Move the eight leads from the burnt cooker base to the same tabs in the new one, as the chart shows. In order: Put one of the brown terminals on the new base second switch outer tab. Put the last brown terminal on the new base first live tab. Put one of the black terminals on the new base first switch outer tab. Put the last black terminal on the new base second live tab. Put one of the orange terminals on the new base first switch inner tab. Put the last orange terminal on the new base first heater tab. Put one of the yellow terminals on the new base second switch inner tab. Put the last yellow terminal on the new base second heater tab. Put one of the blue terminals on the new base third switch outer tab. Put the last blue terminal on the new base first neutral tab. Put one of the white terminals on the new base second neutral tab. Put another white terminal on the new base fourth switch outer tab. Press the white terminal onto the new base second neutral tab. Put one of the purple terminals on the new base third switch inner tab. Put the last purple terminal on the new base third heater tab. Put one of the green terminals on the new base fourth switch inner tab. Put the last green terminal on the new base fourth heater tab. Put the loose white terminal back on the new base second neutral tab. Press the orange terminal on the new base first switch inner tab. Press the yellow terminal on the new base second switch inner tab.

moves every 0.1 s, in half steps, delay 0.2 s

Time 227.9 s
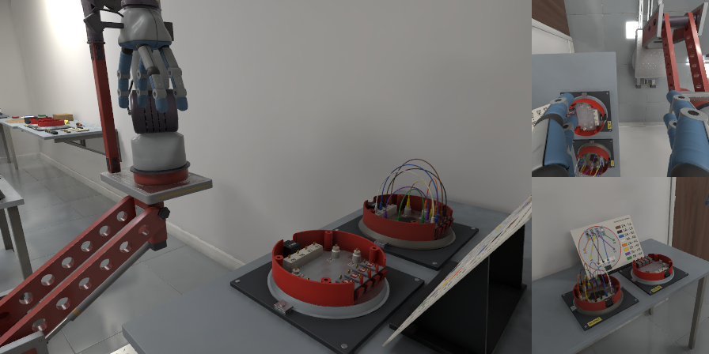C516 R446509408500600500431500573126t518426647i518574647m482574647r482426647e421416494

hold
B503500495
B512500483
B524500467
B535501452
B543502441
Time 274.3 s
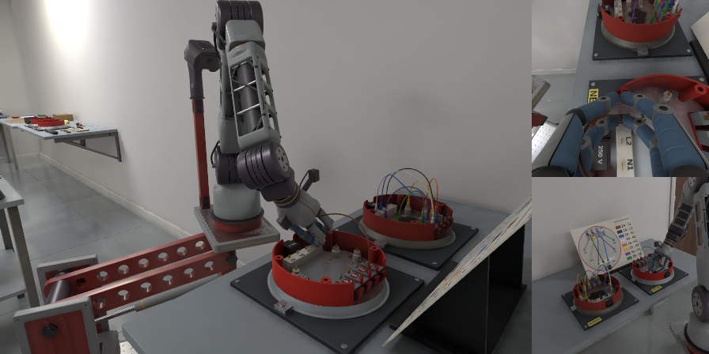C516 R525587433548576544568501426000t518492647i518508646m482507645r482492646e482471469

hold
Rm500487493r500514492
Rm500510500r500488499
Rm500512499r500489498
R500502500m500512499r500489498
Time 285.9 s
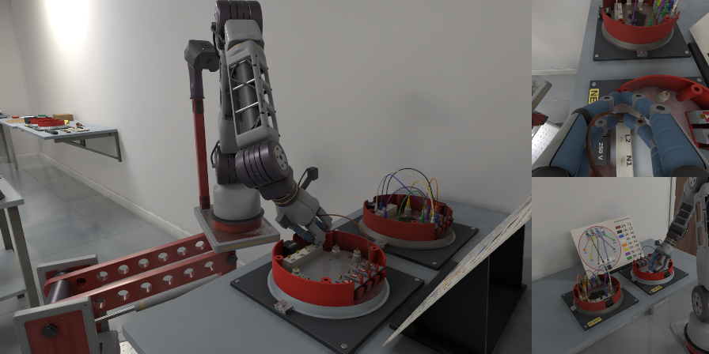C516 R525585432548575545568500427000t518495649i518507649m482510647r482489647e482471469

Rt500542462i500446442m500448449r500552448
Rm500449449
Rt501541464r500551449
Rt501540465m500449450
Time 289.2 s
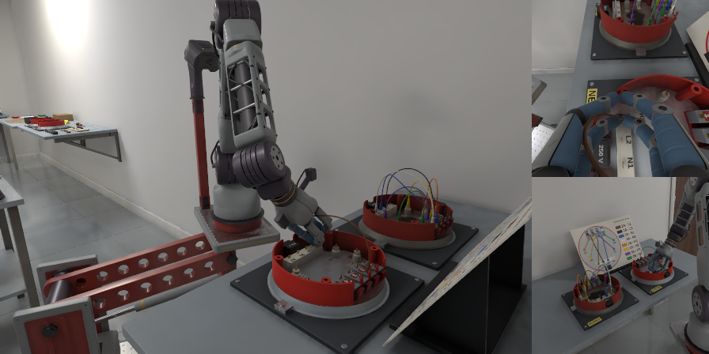C516 R525586433550576542566497425000t518492646i518508647m482508646r482493645e481470471

Rm500511498r500484501
Rm500505500r500481503
Rm500497501r500480504
Rm500494502r500480505
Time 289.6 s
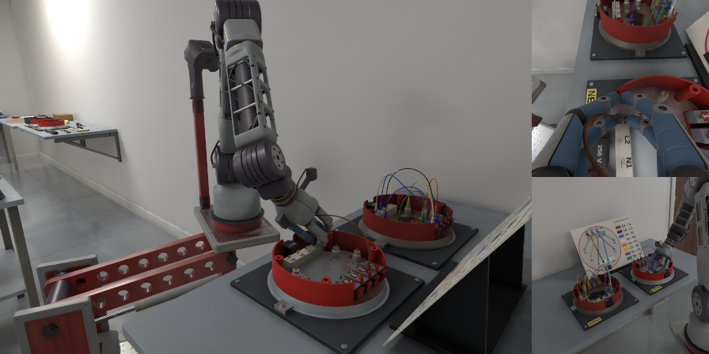C516 R525586432550576542567497426000t518492646i518508647m482518644r482488644e481470471

Rr500483505
Rr500486505
Rm500498500r500488504
Rr500490504
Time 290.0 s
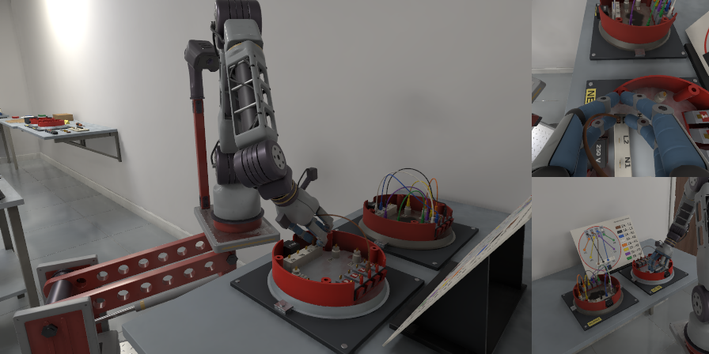C516 R525586432550576542567496426000t518492646i518508647m482513646r482485647e481470470

Rr500492502
R499502504r500494501
R496500503r500495499
R494496499r500496497
R491492497r500495497
R491488495r500496497
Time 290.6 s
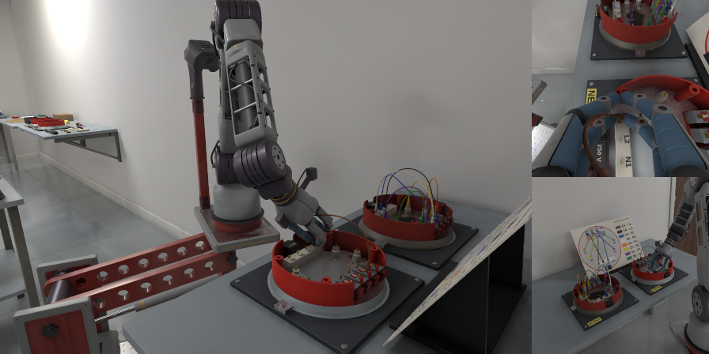C516 R525586432550576542567497426000t518492646i518508647m482512646r482487647e481470471

R493486493r500497499
R493484493r500501501
R488482500m500501500r500503502
R485478507r500503502
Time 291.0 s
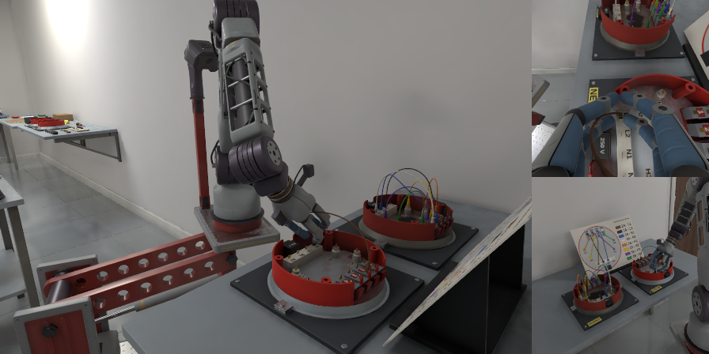C516 R523583431550576542567497425000t518492646i518508647m482512646r482483644e480469472

R484476501m500501501
R482474491r500502501
R477468482
R472458477
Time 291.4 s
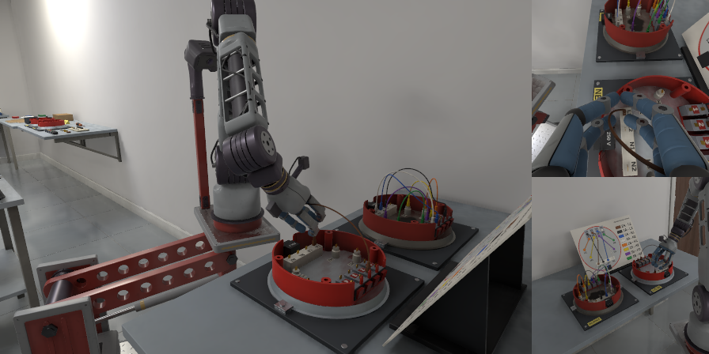C516 R520578431550576542566497425000t518492646i518508647m482513646r482486646e478468475

R465450472
R462444468
R460440466
R460440468
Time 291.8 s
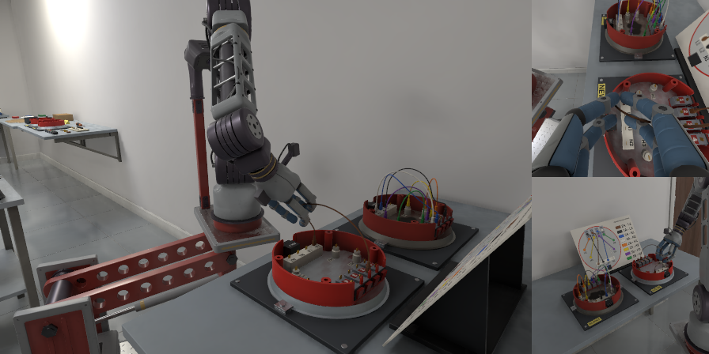C516 R513568425550576542566497425000t518492646i518508647m482513647r482487647e475467477

R465448472
R472458477
R483476487
hold
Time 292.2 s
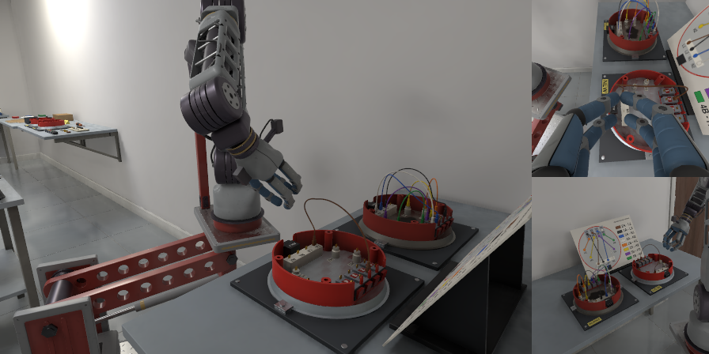C516 R505556419550576542566497425000t518492646i518508647m482513647r482487647e472466478

hold
hold
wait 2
R502502500
hold
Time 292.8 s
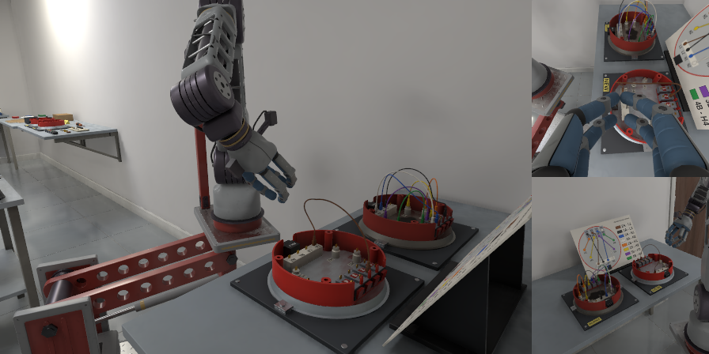C516 R504554418550576542567497425000t518492646i518508647m482513647r482487647e472466477

hold
hold
R504482501t500503500i500496500m500496500r500504500
R513466506498500502500t500504500m500494500r500505500
R533466513493500507500r500505500
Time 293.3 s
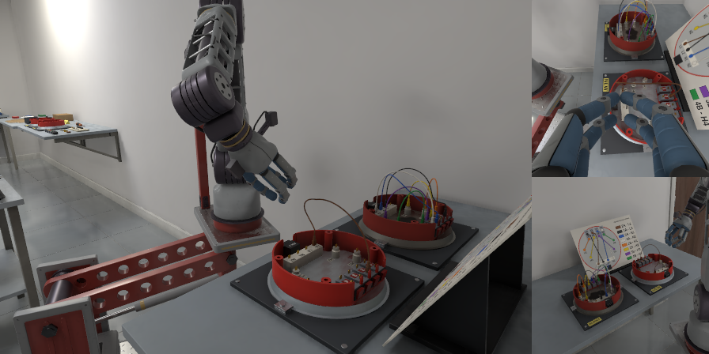C516 R504554418550576542567497425000t518492646i518508647m482513647r482487647e472466478

R554472521490502514500m500494500r500505500
R576484529489502518500i500495498m500497499r500502499
R590494537485502521500t500505498i500492497m500495498r500505498
R596498540483502521500i500492496m500495497
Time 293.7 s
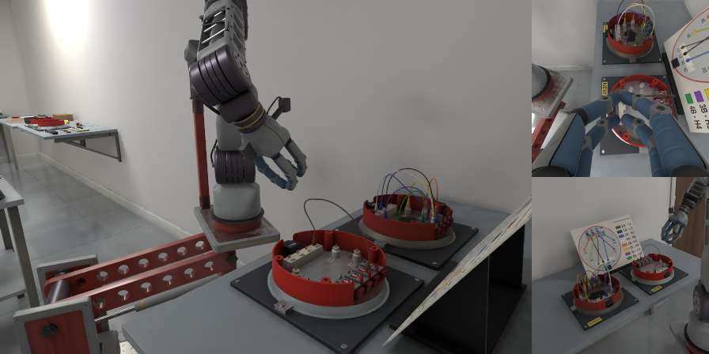C516 R513547421545581537566498425000t518494647i518507648m482507647r482492647e476463488

R598496540486502523500t500506498r500505498
R598498538486504523500
R598498538483504521500
R596498538483502521500
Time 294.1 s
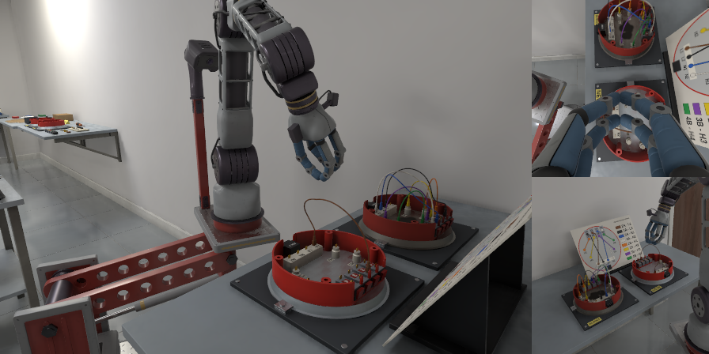C516 R534547430530591527565501424000t518494647i518506647m482506646r482493646e481461497

R598500538485502521500t500504498i500493497
R598500538485504521500
R598498540485504521500
R598498540483502521500t500503498
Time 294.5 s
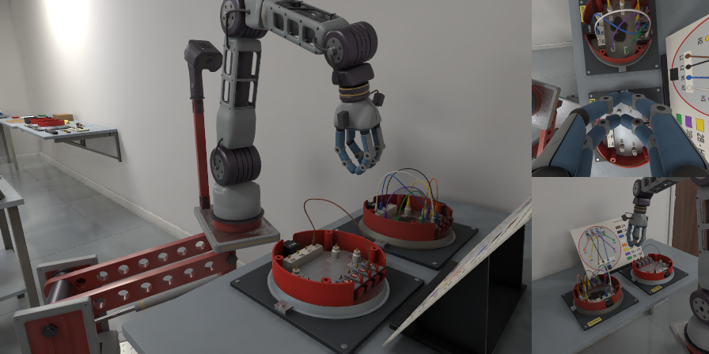C516 R554547438515598515563502423000t518495647i518507647m482506646r482493646e488461499

R598500538483502521500i500494497
R598500538483504521500
R598500538483504521500
R598502540483502521500r500504498
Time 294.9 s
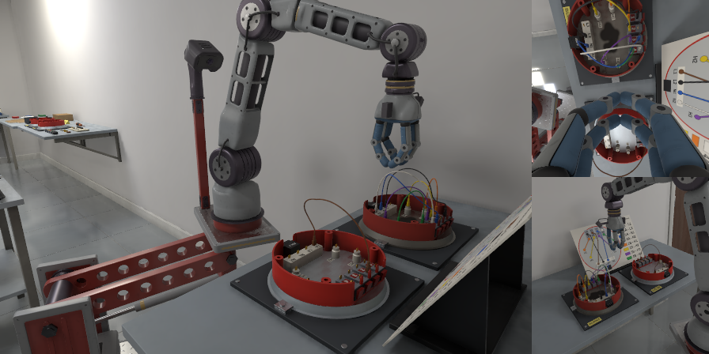C516 R575547446498600502561503421000t518494647i518506647m482506646r482493646e503465498

R598504540485502521500
R598508538485502521500t500503498
R596514536483502519500
R587530534481502520500
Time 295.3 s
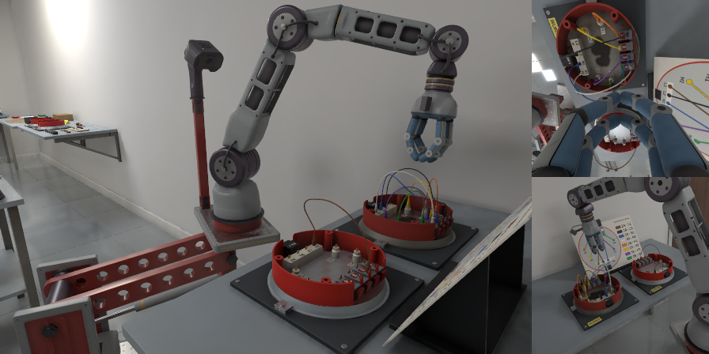C516 R597547455482598490559503420000t518494647i518506647m482506646r482493646e524474497

R576548529483504521500m500496498
R557572523483504521500i500495497
R537586516483502519500t500503498
R522588510485500517500i500496498
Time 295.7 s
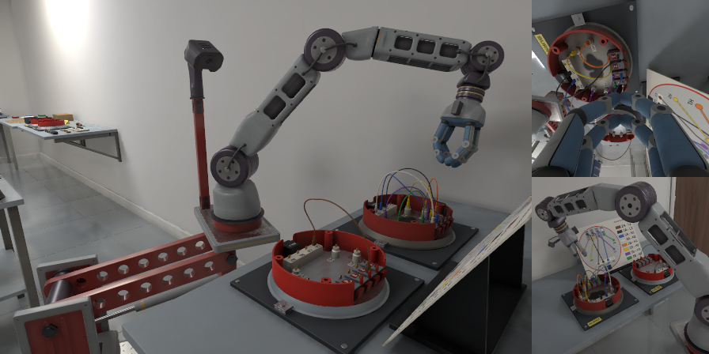C516 R614555462466592478557501418000t518494646i518506647m482506646r482493646e546490499

R511584504488500512500
R502566502493500507500m500497499
R500546500t500502499
R500522500500500500500
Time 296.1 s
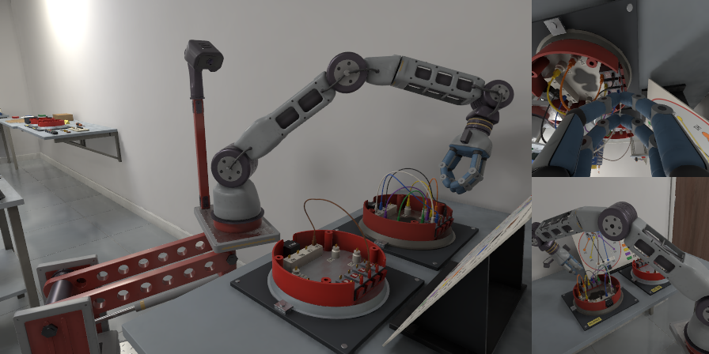C516 R618573463456584469556499417000t518494646i518506646m482506646r482493646e555500501

hold
hold
hold
Rt500493500i500510500m500496498
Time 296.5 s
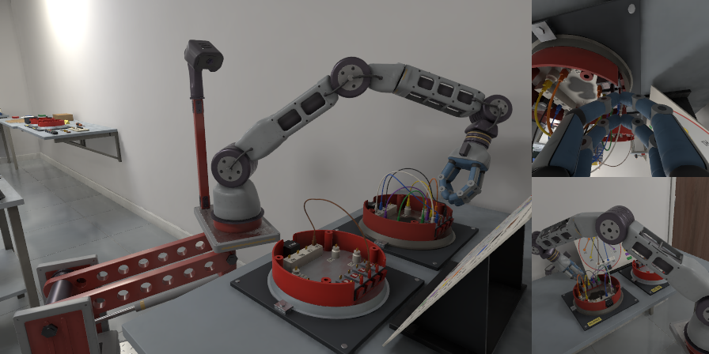C516 R618578463455584468556499417000t518493646i518506646m482506646r482493646e556501501

Ri500509500
R500502500t500495501
Ri500503501
hold
Rt500501500i500499500
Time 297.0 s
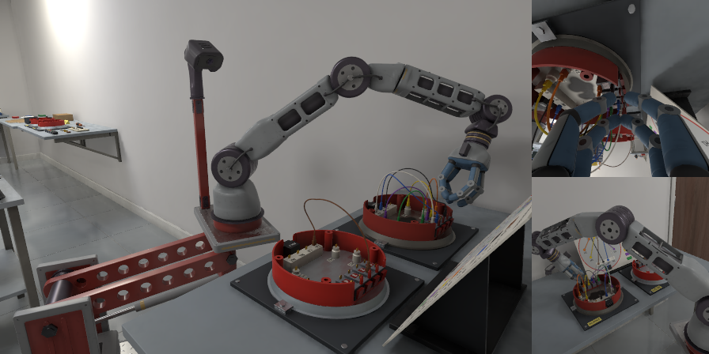C516 R618578463455584468556499417011t518487647i518515647m482506646r482493646e556501501

hold
hold
Rt500501500i500499500
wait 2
R493506505
R487512508
R485516507
R482518503500498500500
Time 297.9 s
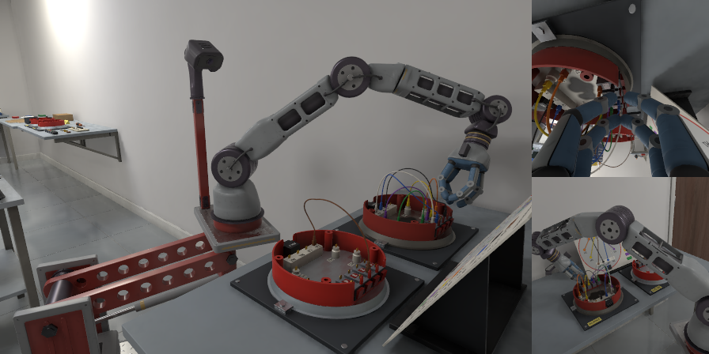C516 R617579464455584469556499417009t518489647i518513647m482506646r482493646e555500501

R486520498
R489520494
R493518493
R495512495
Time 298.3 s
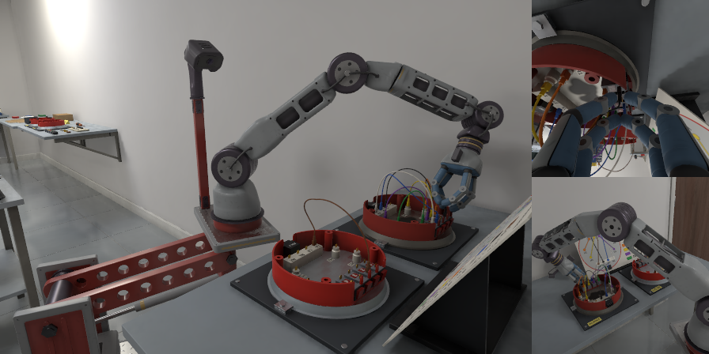C516 R614583464456584468557499418009t518489647i518513647m482506646r482493646e554498501

R498508498
Rt501500500
Rt501501500
hold
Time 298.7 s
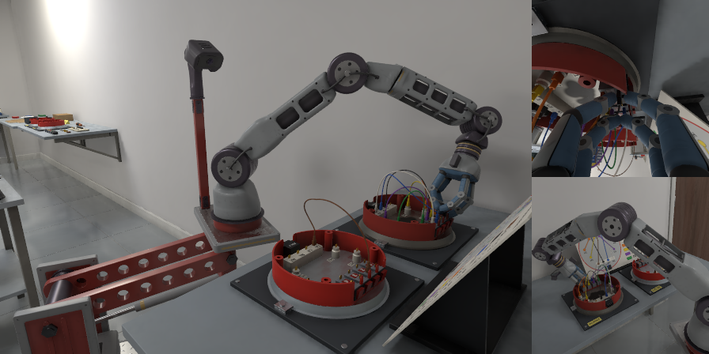C516 R613585464456584468557499418009t519489647i518513647m482506646r482493646e554498501

Rt500505500i500495500
Rt499508500
Rt499510499
Rt499511498
Rt499511495i500496499
Rt500510493i500494498
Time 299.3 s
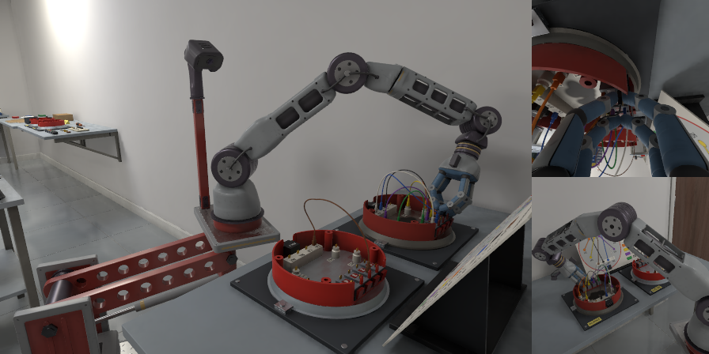C516 R613585464456584468557499418003t518492648i518510647m482506646r482494646e554498501

Rt501508492i500491497
Rt502506492i500489496
Rt502507492i500488496
R502500498t502508494i500487495
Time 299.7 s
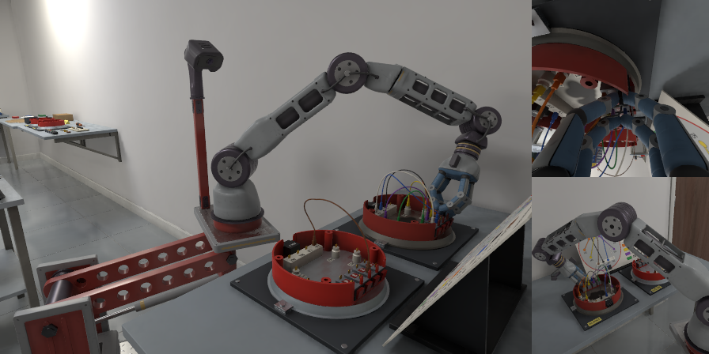C516 R613585464455584468557499418002t518492646i518510647m482506646r482494646e554498501

hold
hold
Rt498494503i500499500m500500501r500500501
Rm500496501r500503501
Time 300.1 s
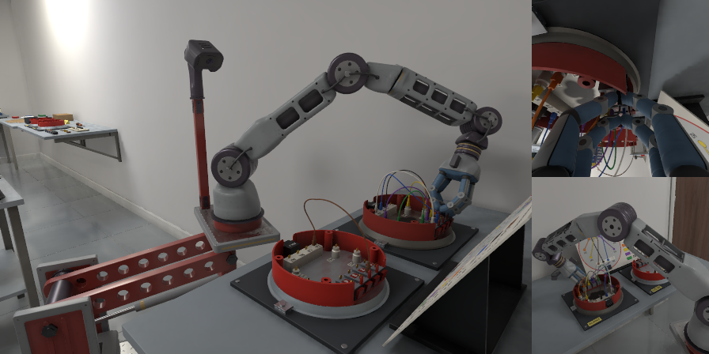C516 R613585463455584468557499418001t520490644i518508647m482506646r482494646e554499501

hold
Rm500494500r500506500
Rt500501500i500497499m500496498r500504498
Rt500517492i500474485m500473483r500527484
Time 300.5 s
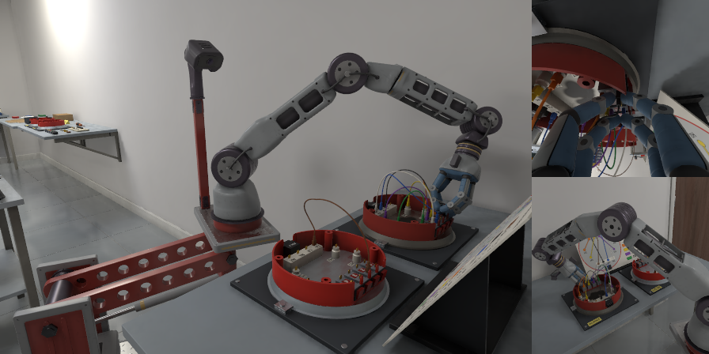C516 R613585463456584468557499418006t518486646i518508647m482506648r482493648e554499501

Rt500532481i500455465m500455462r500545462
Rt500539470i500448446m500447443r500553443
Rt500538471i500449447m500448444r500552445
Ri500449448m500449445
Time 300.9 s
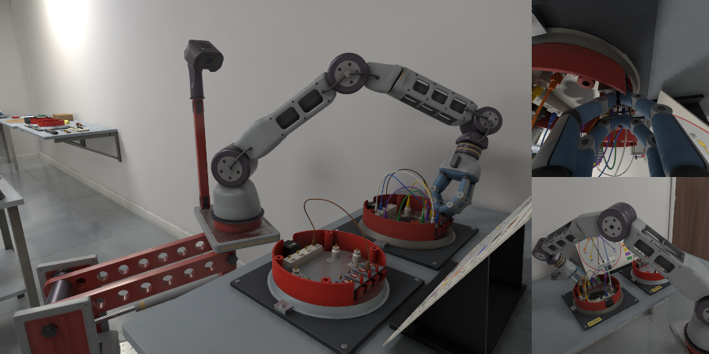C516 R613585463456584468557499418000t518490645i518505646m482504647r482495647e554499501

Rt501536472r500551446
Ri500449448
hold
Rm500459467r500541468
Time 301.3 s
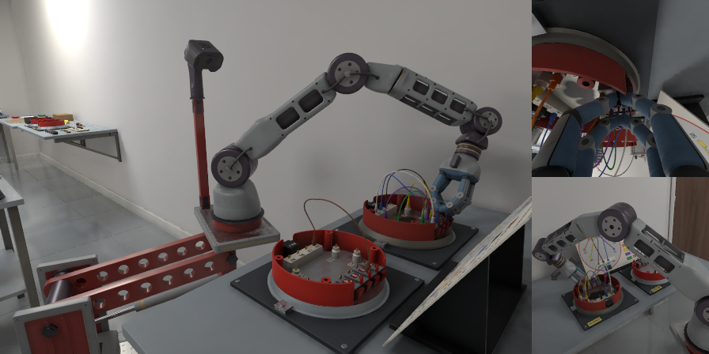C516 R613585463456584468557499418000t518491644i518505646m482504646r482495646e554499501

Rm500498498r500501499
Rm500504500r500497500
hold
hold
hold
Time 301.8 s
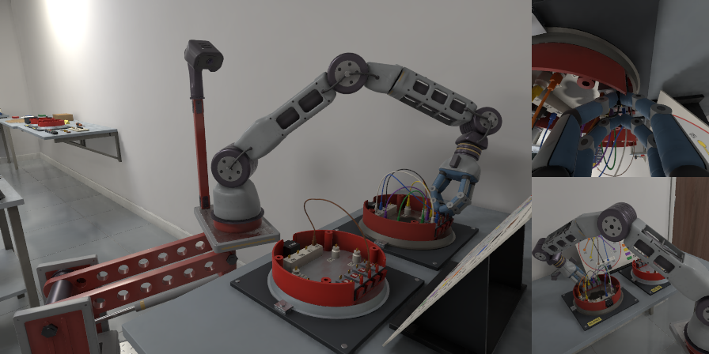C516 R613585463456584468557499418000t519491644i518505646m482507647r482493647e554499501

hold
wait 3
R502498500500488500500
R502496500500478500500
R502492500500484500500
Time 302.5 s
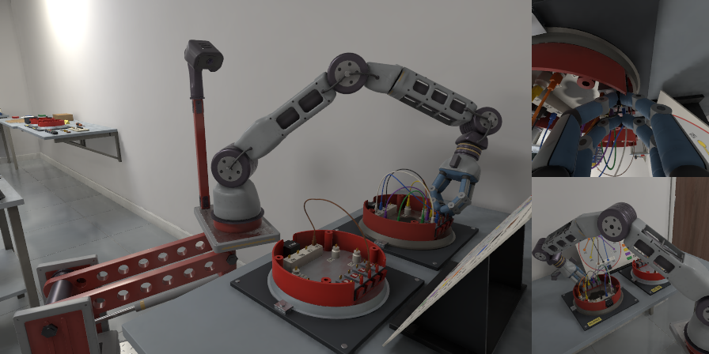C516 R613585463457584466560499420000t519491644i518505646m482508647r482493646e553498501

R502490500
R502488502
R502484502
R502482500
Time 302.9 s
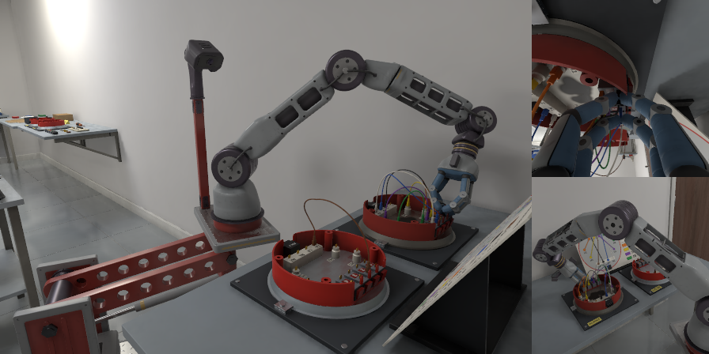C516 R613585463459583463566499425000t519491644i518505646m482508647r482493646e552497502

R502484500
R498486500
R498482498
hold
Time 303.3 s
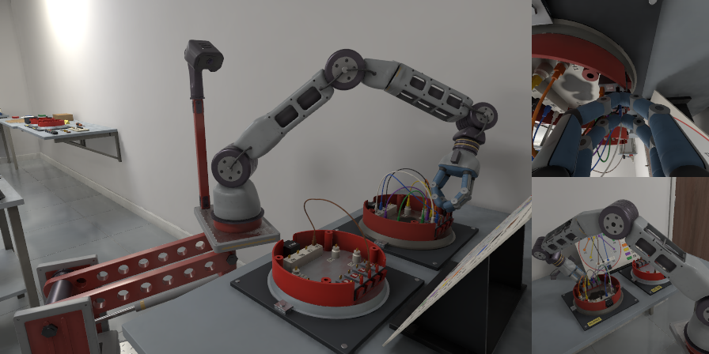C516 R614582463459584463566499424000t520496642i518503645m482508647r482493646e552496502

hold
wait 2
R500500500t499501502i500468476
Rt499490507i500509501
hold
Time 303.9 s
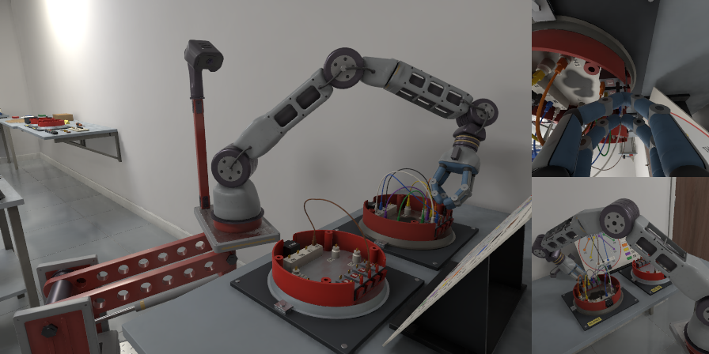C516 R613580463459584463565499424000t520498640i518504646m482508647r482492646e551495502

hold
hold
hold
hold
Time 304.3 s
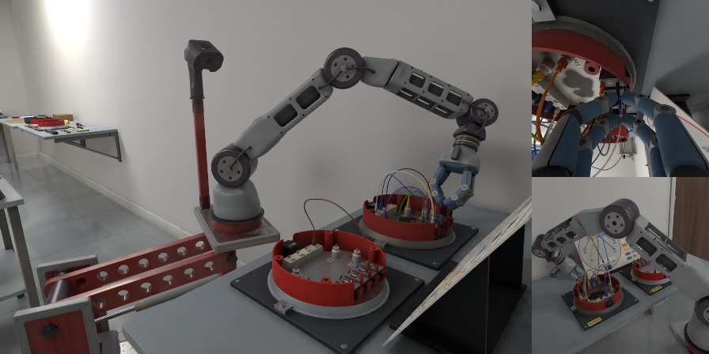C516 R613580463459584463565499424007t519489646i518511647m482508647r482492646e551495502

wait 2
R503502506500508500500
R506504511500516500500
R504510510500516500500
R498514502500510500500
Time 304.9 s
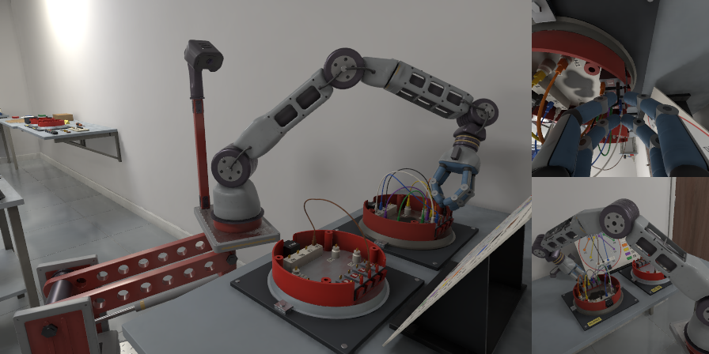C516 R614580464458584465562499422008t519488646i518513647m482508647r482492646e553497502

R495516495
R493516493500502500500
R493510495
hold
